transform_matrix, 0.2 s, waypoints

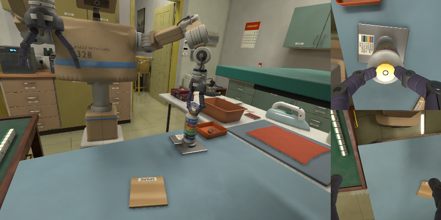R 436 -121 354, 0 0 -100, 0 100 0, 126, tips 0 -74 146, 0 74 147. L 464 394 177, 0 0 -100, 99 16 0, 22, tips 0 19 145, 0 -19 145. Base. Camera 1049 39 425, -88 33 -35, 32 94 8
right matrix: -1.000 -0.001 0.000 0.436 -0.001 1.000 -0.002 -0.121 0.000 -0.002 -1.000 0.354; gripper: 0.126; thumb: 0.000 -0.074 0.146; index: 0.000 0.074 0.147
left matrix: -0.163 0.987 -0.001 0.464 0.987 0.163 -0.004 0.394 -0.004 -0.002 -1.000 0.177; gripper: 0.022; thumb: 0.000 0.019 0.145; index: 0.000 -0.019 0.145
base: 0.000 0.000 0.000

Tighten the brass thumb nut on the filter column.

right matrix: -1.000 0.000 0.001 0.436 0.000 1.000 -0.001 -0.121 -0.001 -0.001 -1.000 0.353
left matrix: 0.320 0.948 0.000 0.464 0.948 -0.320 0.004 0.394 0.003 -0.001 -1.000 0.179; gripper: 0.008; thumb: 0.000 -0.013 0.127; index: 0.000 0.025 0.118
base: 0.000 -0.001 -0.001
